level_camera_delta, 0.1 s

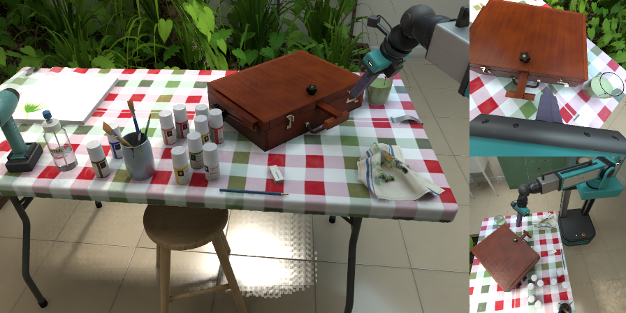R 320 546 980, -29 87 41, 82 0 57, 0. Camera 665, -3 61 79, 100 5 0

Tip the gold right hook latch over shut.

R523514518501500501501
